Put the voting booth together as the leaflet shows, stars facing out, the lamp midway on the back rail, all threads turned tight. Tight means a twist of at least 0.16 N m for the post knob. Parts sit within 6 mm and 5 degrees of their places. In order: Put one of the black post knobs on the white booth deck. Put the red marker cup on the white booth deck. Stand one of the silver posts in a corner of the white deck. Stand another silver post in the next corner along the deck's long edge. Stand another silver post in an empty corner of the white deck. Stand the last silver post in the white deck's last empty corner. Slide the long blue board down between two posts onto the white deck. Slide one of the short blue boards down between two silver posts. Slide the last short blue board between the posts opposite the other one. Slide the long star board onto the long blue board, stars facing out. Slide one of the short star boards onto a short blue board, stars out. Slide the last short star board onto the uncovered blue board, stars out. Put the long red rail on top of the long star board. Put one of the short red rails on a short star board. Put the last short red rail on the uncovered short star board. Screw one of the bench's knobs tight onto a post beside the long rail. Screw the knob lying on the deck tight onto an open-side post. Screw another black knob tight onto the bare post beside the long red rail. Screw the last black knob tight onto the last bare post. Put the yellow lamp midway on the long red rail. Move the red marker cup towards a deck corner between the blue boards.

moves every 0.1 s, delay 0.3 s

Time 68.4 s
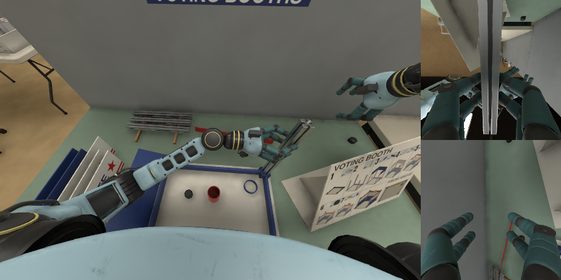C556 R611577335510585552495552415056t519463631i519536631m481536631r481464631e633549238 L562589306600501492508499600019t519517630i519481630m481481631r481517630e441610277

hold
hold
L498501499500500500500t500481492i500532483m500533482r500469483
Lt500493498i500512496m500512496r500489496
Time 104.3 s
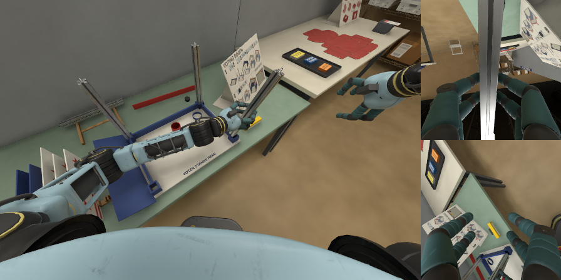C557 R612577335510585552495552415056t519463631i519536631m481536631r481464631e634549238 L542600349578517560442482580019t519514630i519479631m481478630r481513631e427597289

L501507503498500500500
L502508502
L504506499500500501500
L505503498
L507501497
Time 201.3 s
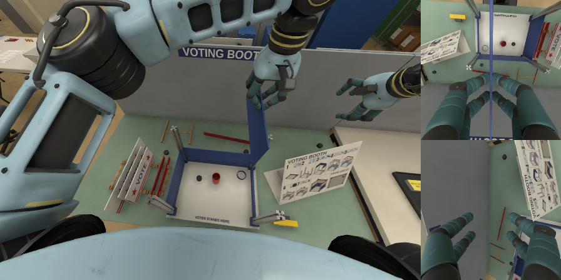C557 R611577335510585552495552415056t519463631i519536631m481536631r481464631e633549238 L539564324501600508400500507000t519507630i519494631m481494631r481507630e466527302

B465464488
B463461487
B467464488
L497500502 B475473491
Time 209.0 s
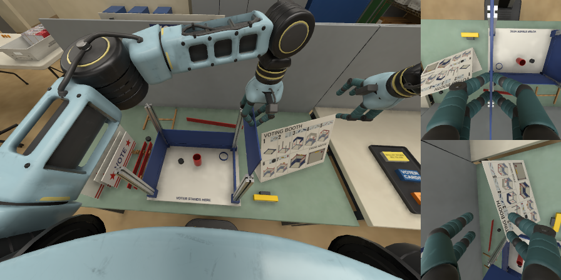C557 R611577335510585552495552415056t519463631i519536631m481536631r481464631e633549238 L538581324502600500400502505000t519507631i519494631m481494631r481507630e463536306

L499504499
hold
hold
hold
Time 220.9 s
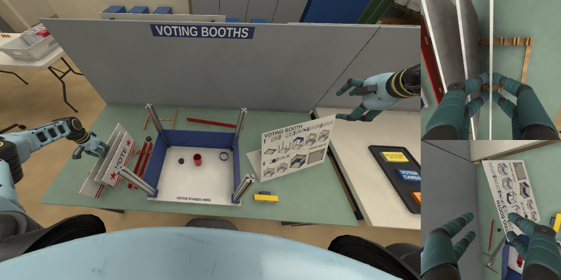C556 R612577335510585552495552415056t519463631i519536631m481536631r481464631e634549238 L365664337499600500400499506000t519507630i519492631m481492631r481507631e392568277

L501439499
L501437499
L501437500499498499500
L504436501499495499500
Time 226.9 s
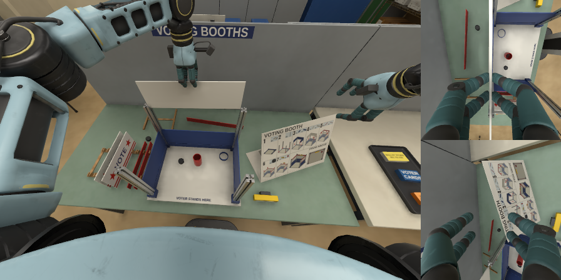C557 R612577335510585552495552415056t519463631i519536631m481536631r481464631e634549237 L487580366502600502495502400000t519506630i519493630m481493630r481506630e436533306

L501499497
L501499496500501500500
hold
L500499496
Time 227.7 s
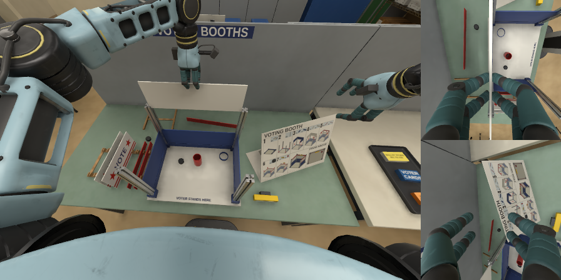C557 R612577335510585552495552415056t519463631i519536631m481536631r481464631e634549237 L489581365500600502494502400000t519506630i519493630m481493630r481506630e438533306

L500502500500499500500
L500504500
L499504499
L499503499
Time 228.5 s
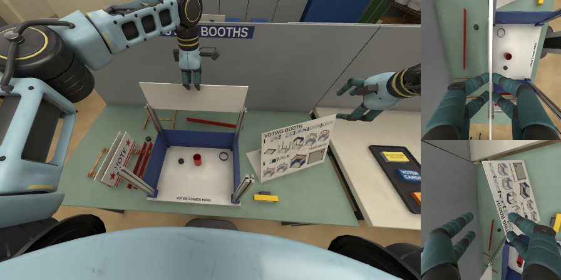C557 R612577335510585552495552415056t519463631i519536631m481536631r481464631e634549237 L490583365500600502494502400000t519506630i519493630m481493630r481506630e439534306

hold
L497499498
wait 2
L498499498
L498499498
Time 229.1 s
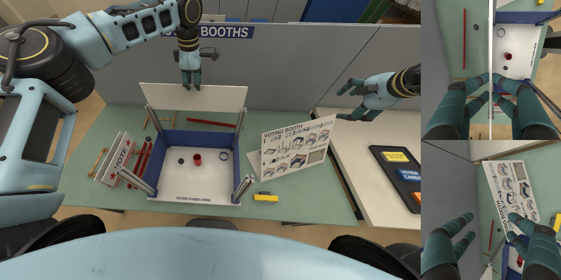C557 R612577335510585552495552415056t519463631i519536631m481536631r481464631e634549237 L490583365500600502494502400000t519506630i519493630m481493630r481506630e439534306

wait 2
L499509498
L499520498501500500500
L499532498
L499539499e498514503
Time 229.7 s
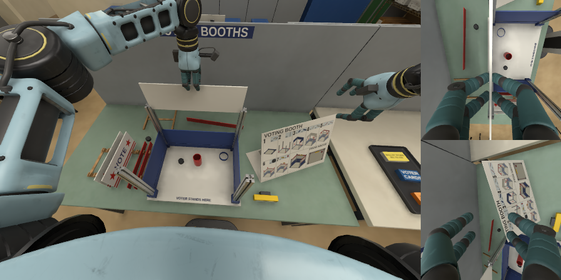C557 R612577335510585552495552415056t519463631i519536631m481536631r481464631e634549237 L489583365500600502494502400000t519506630i519493630m481493630r481506630e438534306

L499548499
L499554499
L498556498
L499554498
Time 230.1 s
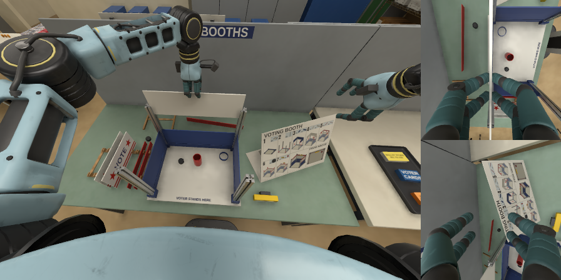C557 R612577335510585552495552415056t519463631i519536631m481536631r481464631e634549237 L489593365500600503494502400000t519506630i519493630m481493630r481506630e437537307

L498545498
L499535498
L498525498e504511502
L499518498e505508502
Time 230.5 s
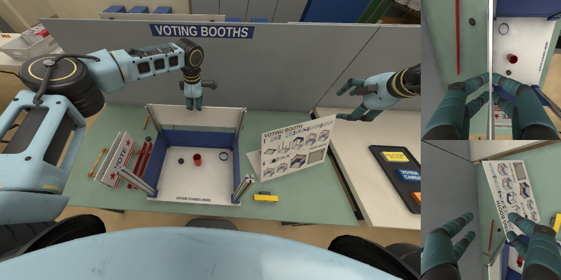C557 R612577335510585552495552415056t519463631i519536631m481536631r481464631e634549237 L489611365500600502494502400000t519506630i519493630m481493630r481506630e437545308

Le504502501
L499505499
hold
hold
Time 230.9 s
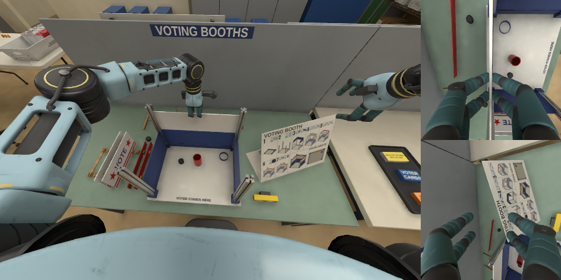C557 R612577335510585552495552415056t519463631i519536631m481536631r481464631e634549237 L489620365500600502494502400000t519506630i519493630m481493630r481506630e437549308

hold
Lt500488494i500522487m500522487r500479488
Lt500501500i500501500m500500501r500500501
Lt500502500i500498500m500498500r500502500
Lt500504500i500496500m500496500r500504500
Lt500506500i500494499m500494499r500506499
Lt500507501i500493500m500493500r500507500
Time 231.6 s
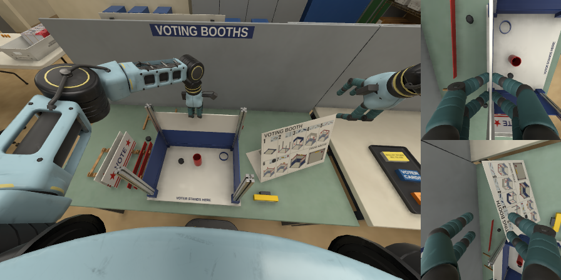C557 R612577335510585552495552415056t519463631i519536631m481536631r481464631e634549238 L489620365500600503494503400000t519507630i519492631m481493631r481507630e438549309

Lt500504501i500495500m500495500r500505500
hold
L498492498
L498481499
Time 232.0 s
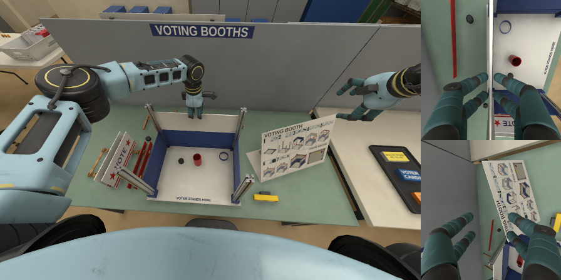C557 R612577335510585552495552415056t519463631i519536631m481536631r481464631e634549238 L489620365500600503494503400010t519513630i519487630m481487631r481513630e438549309

L496470497500503500500
L492465495500509500500t500501500
L479470488499517501500
L460480480498526501500
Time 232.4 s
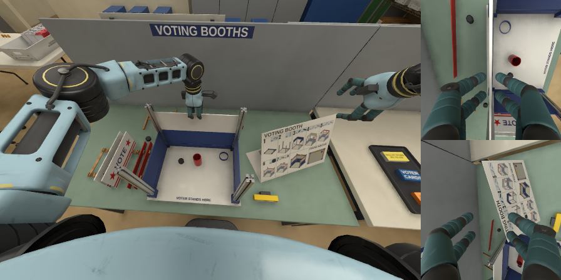C557 R612577335510585552495552415056t519463631i519536631m481536631r481464631e634549238 L489619365500600503494503400014t519515631i519484631m481484631r481515631e437548308

L443493473497532501500
L430504469497534500500e437499476
L425512468497534500500e437502470
L423518469497532500500e441505466
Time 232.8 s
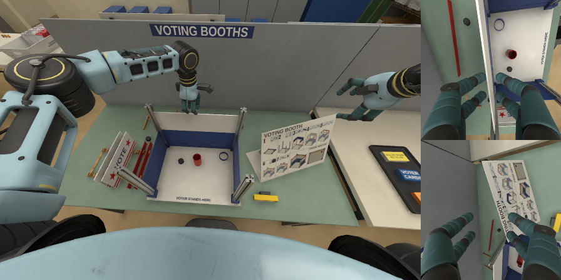C557 R612577335510585552495552415056t519463631i519536631m481536631r481464631e633549237 L484609362500600503479502402015t519516631i519484631m481484631r481516631e430544307

L423521471498531501500
L423524473498529500500
L422526475498528500500
L422528476498528500500
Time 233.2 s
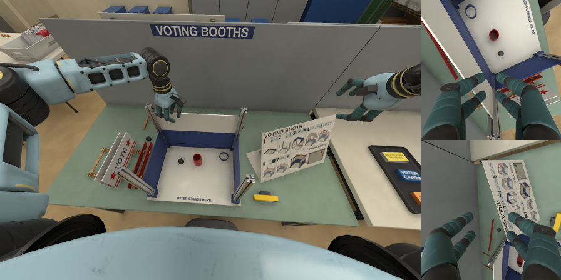C557 R612577335510585552495552415056t519463631i519536631m481536631r481464631e634549238 L462612353500600501445501416015t519516631i519484631m481484631r481516631e410544298

L422530478498527501500
L423531481499526501500
L424533483500526501500
L424534485500525500500e482508469
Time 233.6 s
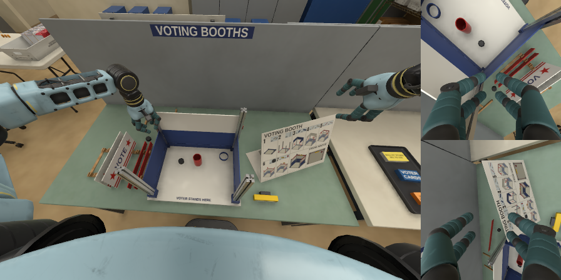C556 R612577335510585552495552415056t519463631i519536631m481536631r481464631e634549238 L438620345501600499422500438015t519516631i519484631m481484631r481516631e394549284

L425536486500525500500e488507476
L426539488501525500500e492507484
L432540491501524501500
L440541494502523501500
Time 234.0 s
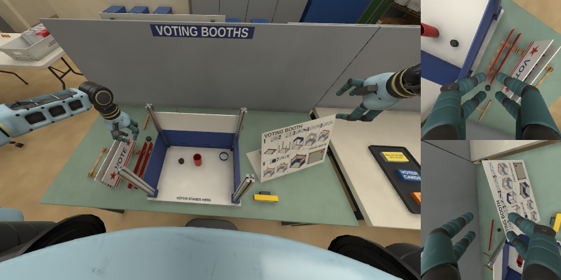C556 R612577335510585552495552415056t519463631i519536631m481536631r481464631e634549238 L413630340500600499407500463015t519516631i519484631m481484631r481516631e386553272

L453539496501520501500
L468536498501517501500
L481527499501512501500
L492516499
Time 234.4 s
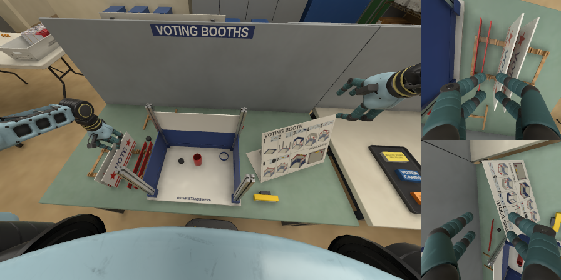C556 R612577335510585552495552415056t519463631i519536631m481536631r481464631e634549238 L394641337501600499401501486015t519516631i519484631m481484631r481516631e385555268

hold
hold
hold
hold
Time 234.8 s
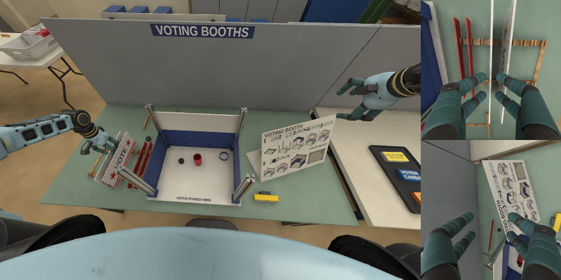C556 R612577335510585552495552415056t519463631i519536631m481536631r481464631e634549238 L383652336500600499400500504015t519516631i519484631m481484631r481516631e386558271

hold
hold
L501499500
L502499500
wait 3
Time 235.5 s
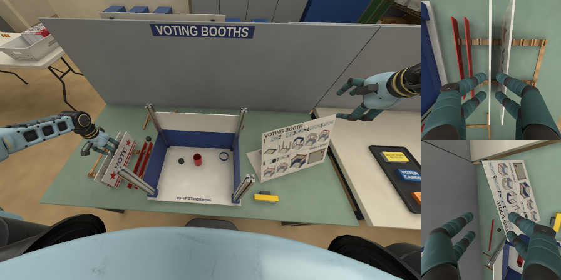C556 R612577335510585552495552415056t519463631i519536631m481536631r481464631e634549238 L383653336500600500400500505015t519516631i519484631m481484631r481516631e386558271

L501508499500501500500
L501517498
L501523498
L500523498
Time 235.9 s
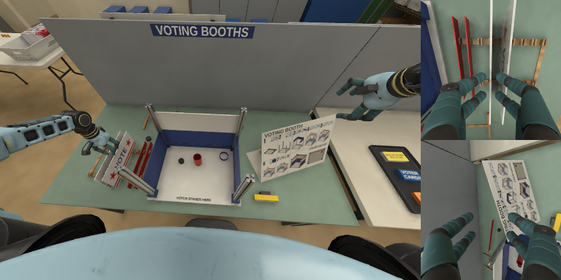C556 R612577335510585552495552415056t519463631i519536631m481536631r481464631e634549238 L383653336500600500400500505015t519516631i519484631m481484631r481516631e386558271

L500519498
L500515498
hold
hold
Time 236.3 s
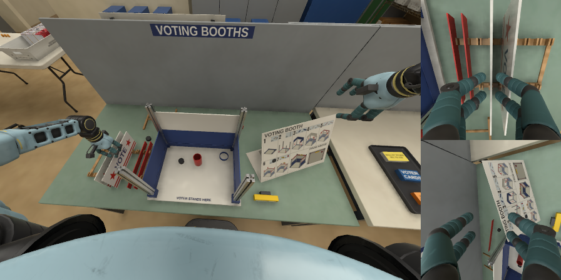C556 R612577335510585552495552415056t519463631i519536631m481536631r481464631e634549238 L383660336500600500400500506015t519516631i519484631m481484631r481516631e388560273

L500501499
hold
hold
hold
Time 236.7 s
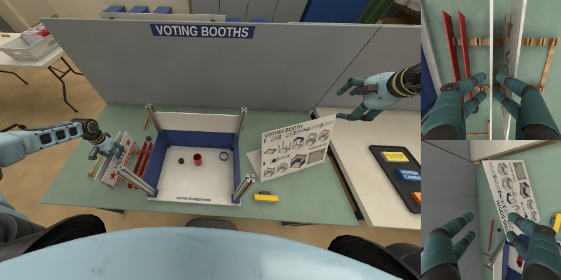C556 R612577335510585552495552415056t519463631i519536631m481536631r481464631e634549238 L383663336500600500400500506015t519516631i519484631m481484631r481516631e389562275

Lt500495500i500504500m500504500r500496500
hold
Lt500495500m500504500
Lt500495500i500504500m500504500r500496500
Lt500495500i500504500m500504500r500496500
Lt500495500i500504500m500504500
Lt500496500i500504500m500505500r500496500
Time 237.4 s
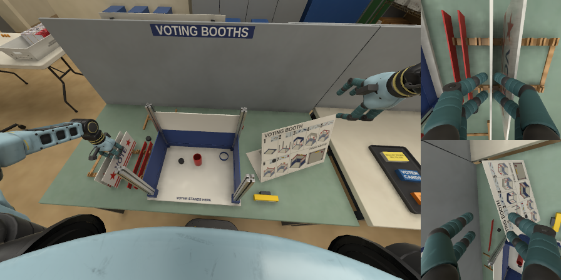C556 R612577335510585552495552415056t519463631i519536631m481536631r481464631e634549238 L383663336500600500400500506008t519511631i519487631m481488631r481512631e389562275

Lt500500499i500499500m500499500r500496500
Lm500499500
Lt500492497i500509496m500510496r500493497
Lt500482491i500526486m500526485r500478486
Lt500474484i500538474m500538473r500466474
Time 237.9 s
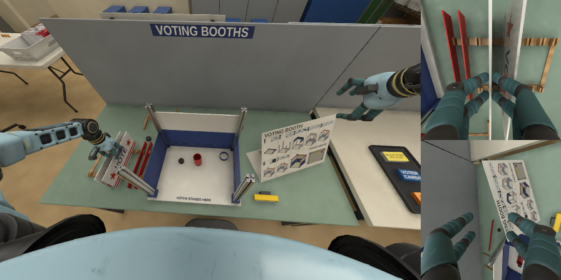C556 R612577335510585552495552415056t519463631i519536631m481536631r481464631e634549238 L383663336500600500400500506002t519508631i519489631m481490632r481508631e389562275

Lt500473481i500539470m500539469r500464470
Lt500474482i500538471r500465472
L500490499m500538470
L500476499
L500460499
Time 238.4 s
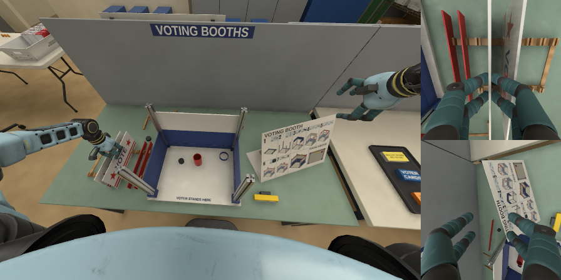C556 R612577335510585552495552415056t519463631i519536631m481536631r481464631e634549238 L383663336500600500400500506000t519505630i519492630m481492631r481505630e389562275

L500449499
L501442499e489481481
L501440499
L501439499
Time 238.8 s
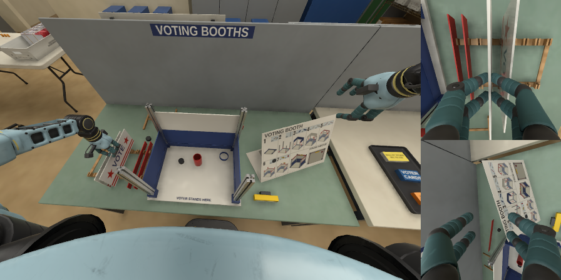C557 R612577335510585552495552415056t519463631i519536631m481536631r481464631e634549238 L383658336500600500400500506000t519505630i519492630m481492631r481505630e387560272

L501439499500500500500
L505435500501500501500
L513429501502500502500
L524424501503501503500
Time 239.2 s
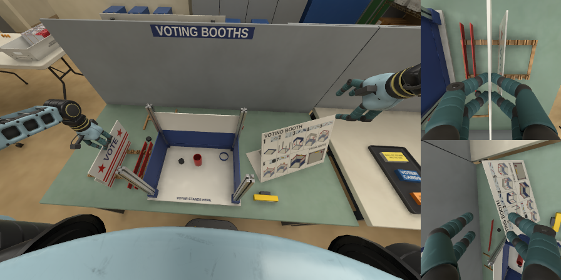C556 R612578335510585552495552415056t519463631i519536631m481536631r481464631e634549238 L383638336500600500400500506000t519505630i519492630m481492631r481505630e383555265

L535423501503501504500
L544425500503501504500
L552429500503501504500
L558434499503501503500
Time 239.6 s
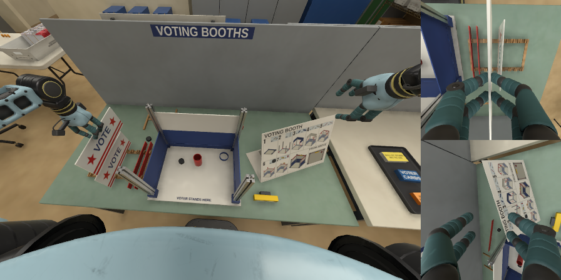C556 R612578335510585552495552415056t519463631i519536631m481536631r481464631e634549238 L386618337498600503400498506000t519505630i519492630m481492631r481505630e382552259

L563439498502501503500e509482522
L567444497502501502500e513478529
L570447496e517474533
L573451494501500501500e521472535
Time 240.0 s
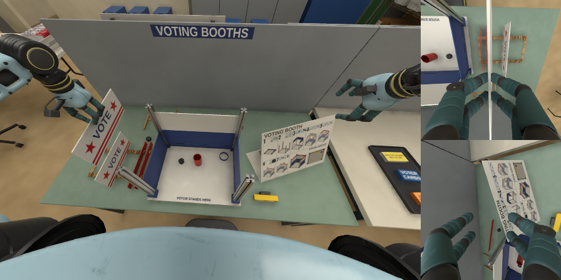C556 R612578335510585552495552415056t519463631i519536631m481536631r481464631e634549238 L404593337493599507401492507000t519505630i519492630m481492631r481505630e382549260

L576456493e525469536
L578460493501500500500e530470538
L580463492e536469539
L582467492e541470539
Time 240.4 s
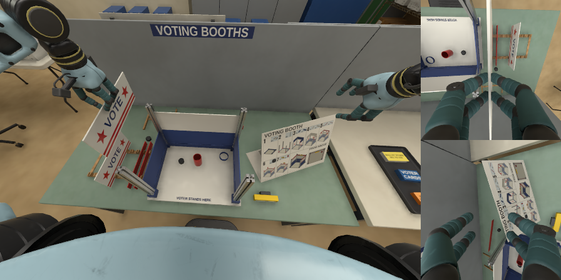C556 R612577335511585552495552415056t519463631i519536631m481536631r481464631e634549238 L423578337491599509401490507000t519505630i519492630m481492631r481505630e386541270

L583471491e546471537
L584475490500500498500e551472535
L585477490500500497500e555474532
L585480489e560476529
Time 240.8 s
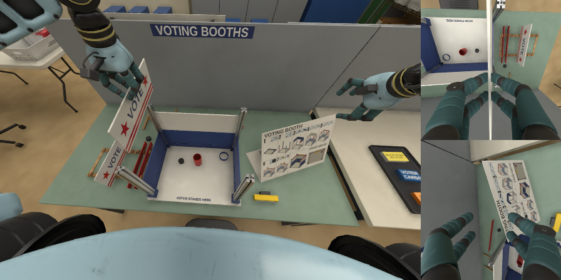C556 R612577335511585552495552415056t519463631i519536631m481536631r481464631e634549238 L451565335490599510401489507000t519505630i519492630m481492631r481505630e396531282

L586484489500500497500e563479525
L586488488500500496500i500538470r500466473e567483521
L586492488499500496500e569487517
L586495488499500496500e571492513
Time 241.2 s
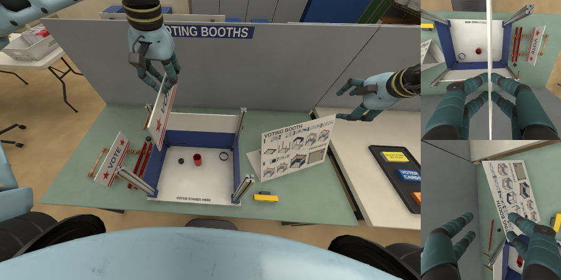C557 R612577335510585552495552415056t519463631i519536631m481536631r481464631e634549238 L477558332491599510401491507000t519505630i519492630m481492631r481505630e413523293

L586499488499500496500e573495508
L586505487500500495500e574500504
L585511487500500495500e574505499
L577521487500500495500e566511497
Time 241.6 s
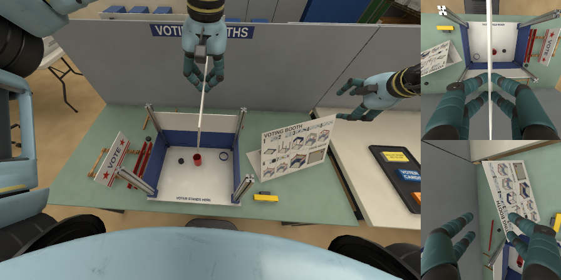C557 R612577335510585552495552415056t519463631i519536631m481536631r481464631e634549238 L505555329494599509400493506000t519505630i519492630m481492631r481505630e435517299

L563531489500500495500e552514497
L544537491e535518500
L524538495e517517504
L509530497e506514505
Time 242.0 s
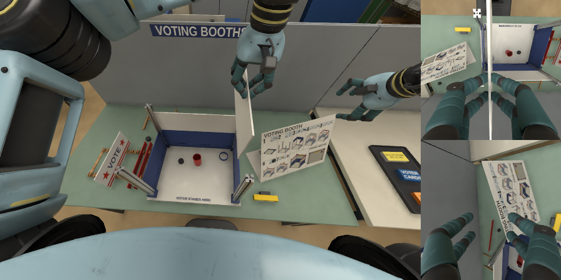C556 R611577335510585552495552415056t519463631i519536631m481536631r481464631e633549238 L531559326498600508400497506000t519505630i519492630m481492631r481505630e458518299

L502519498e501508504
L499509498500500499500
hold
hold
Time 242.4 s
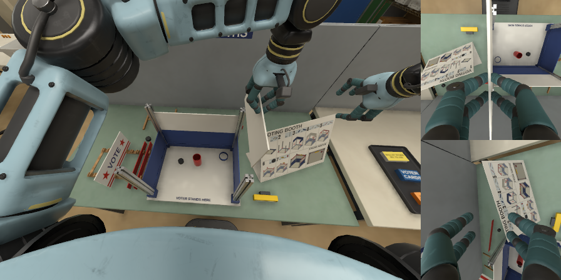C556 R611577335510585552495552415056t519463631i519536631m481536631r481464631e633549238 L540569325500600508400499506000t519505630i519492630m481492631r481505630e466523300

hold
hold
hold
hold
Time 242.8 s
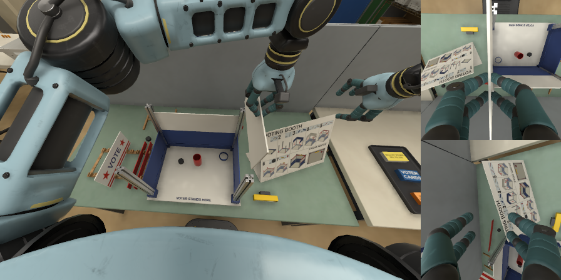C556 R611577335510585552495552415056t519463631i519536631m481536631r481464631e633549238 L540572325500600508400500506000t519505630i519492630m481492631r481505630e466524301

L497499498
hold
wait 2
L497504496501501498500
L496510494502502496500
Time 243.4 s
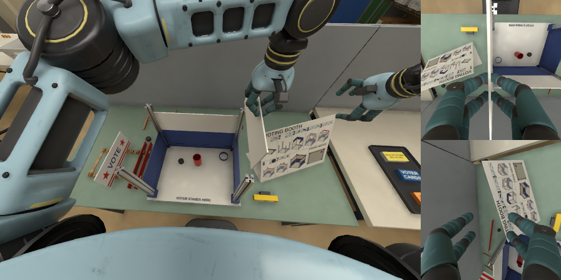C557 R611577335510585552495552415056t519463631i519536631m481536631r481464631e633549238 L540572325500600508400500506000t519505630i519492630m481492631r481505630e465524301

L496515493
L496515493502501497500
L497511493
L498506493500500499500
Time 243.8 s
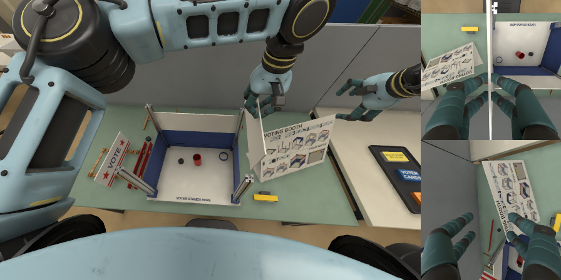C556 R611577335510585552495552415056t519463631i519536631m481536631r481464631e633549238 L539574324503600509400502507000t519505630i519492630m481492631r481505630e463524301

L498502494
L497500495499501500500
Li500539469r500466474
L496499497
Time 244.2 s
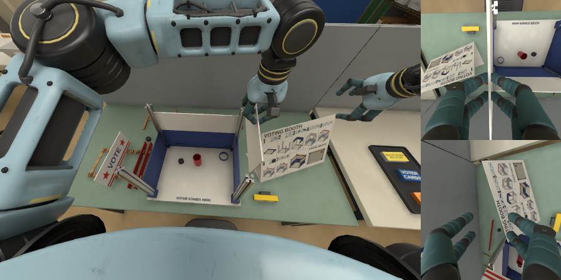C557 R611577335510585552495552415056t519463631i519536631m481536631r481464631e633549238 L539577323505599510400504508000t519505630i519492630m481492631r481505630e461525303

L497499498500501500500
L497499497500502500500
hold
L498499497
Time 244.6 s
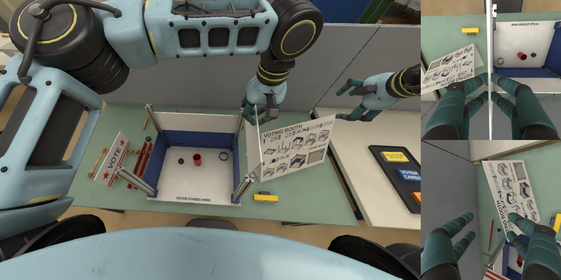C556 R611577335510585552495552415056t519463631i519536631m481536631r481464631e633549238 L538578322505599509400504508000t519505630i519492630m481492631r481505630e460525303

L499499496500499500500
L500500496
L500501495499499500500
L499502496498499500500
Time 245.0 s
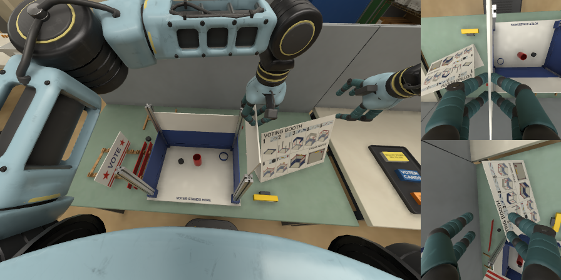C556 R611577335510585552495552415056t519463631i519536631m481536631r481464631e633549238 L538578321505599509401504510000t519505630i519492630m481492631r481505630e459526303

L499504499496500500500
L499506502495500500500
L499507504494500500500
L499507505495500500500
